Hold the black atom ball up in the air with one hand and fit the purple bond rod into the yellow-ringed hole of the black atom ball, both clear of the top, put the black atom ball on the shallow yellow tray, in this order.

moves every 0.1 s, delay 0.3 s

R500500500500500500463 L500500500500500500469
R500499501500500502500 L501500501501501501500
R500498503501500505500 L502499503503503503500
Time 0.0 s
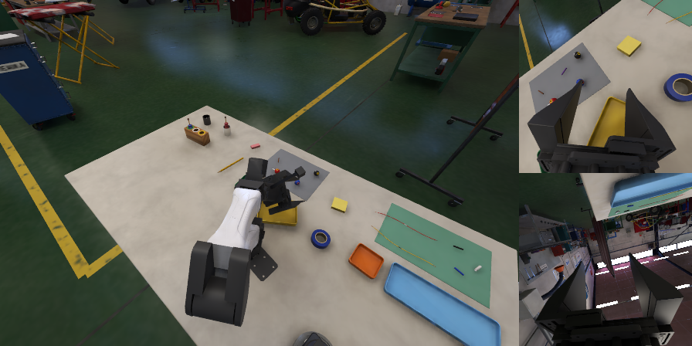C546 R642636244550529582415497553075 L537639366569559542515545412074

R500496505502500509500 L503499505505505505500
R500492507503500512500 L504498507508507507500
R500489510503500515500 L505497509511509510500
R499488512504500518500 L506497511513511512500
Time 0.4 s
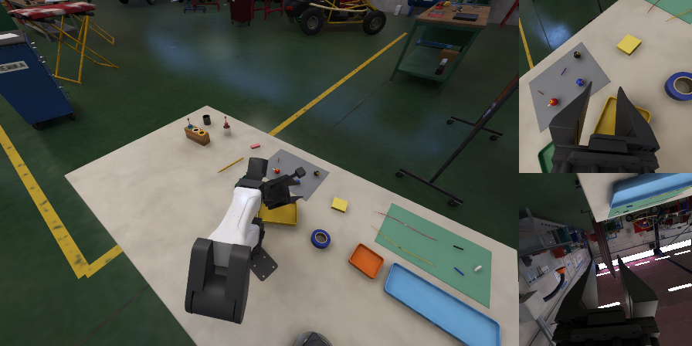C546 R641636245548530583415491552038 L538640366569560541512547412044

R499488514505500520500 L507497512513513513500
R499488514505500522500 L508498512513514513500
R499488514504500522500 L508498512513513513500
R499488514504500521500 L508499512513513513500
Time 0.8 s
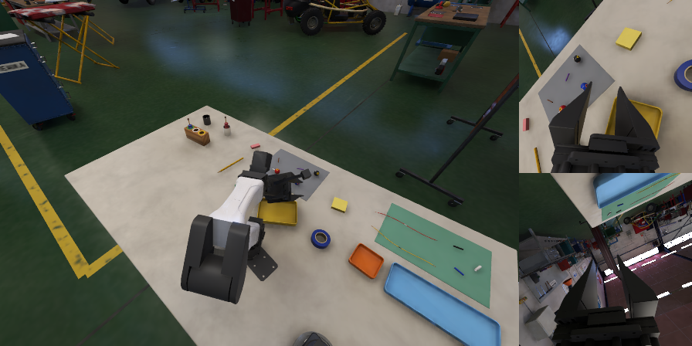C546 R641632249540535585419471551038 L540640369565564540494557418044

R500490515503500522500 L507498512514513513500
R499491516502500522500 L508498513514513513500
R499491517501501522500 L508498513513513513500
R499491517500501522500 L508498512513513513500
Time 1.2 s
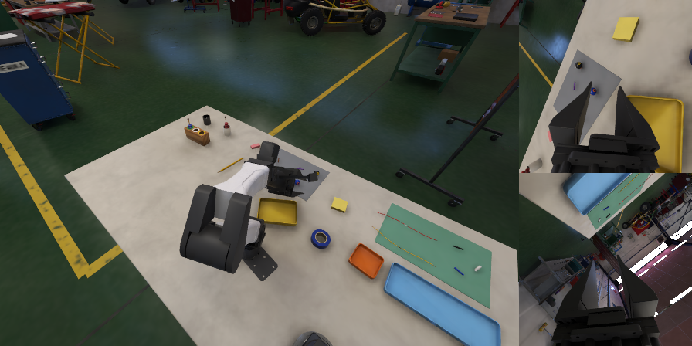C546 R640629254529540587430447548038 L542641372561569539471565430044

R500491518500501522500 L508498512513513513500
R500492518499501522500 L508499511513513513500
R499493519499502522500 L508499512512514513500
R499494519498502522500 L508499511512514513500
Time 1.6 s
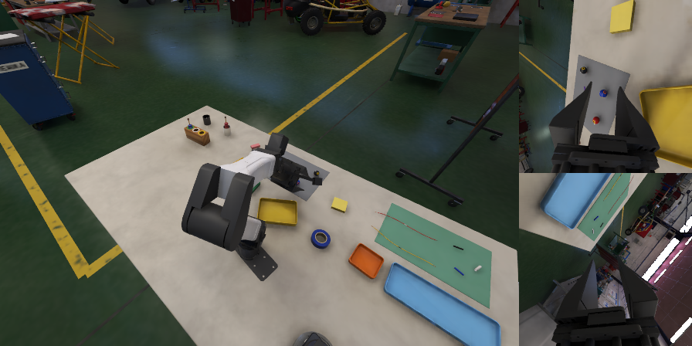C546 R640626261517545588448429547038 L545641376556572541450568447044

R498495519497502521500 L508499511512513513500
R498496520496502521500 L508500510512513513500
R497497521495502521500 L508501510512513513500
R496498522494502522500 L507501510512513513500
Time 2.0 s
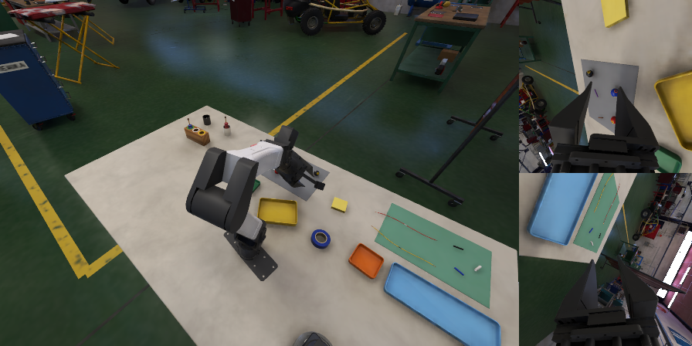C546 R639624267505549587470418549038 L548641380551575543432565467044

R495498522493502521500 L508500510512513513500
R495499522493502521500 L508499511512513513500
R495500522493503521500 L509498511512513513500
R494502523492503521500 L509499511512513513500
